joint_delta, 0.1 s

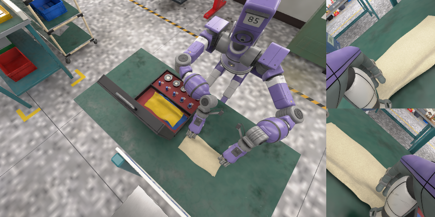R joints 126 5 -86 74 55 -76 64, 639 102 39, 2 0 -100, 99 15 2, 31, tips 15 24 125, 21 70 125, 4 70 125, -12 71 122. L joints 104 55 -54 89 65 -70 18, 646 300 39, 2 -1 -100, -98 17 -2, 31, tips 15 -23 124, 21 -70 126, 4 -70 125, -13 -70 122. Torso joints 266. Base. Camera 971 151 919, -34 -30 -89, -65 76 -1

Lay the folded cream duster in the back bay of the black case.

R485500491500485512509501t500500500i500500500m500501500r500500500 L481502497502491520503501t500501500i500500499m500500500r500500499 B500500500
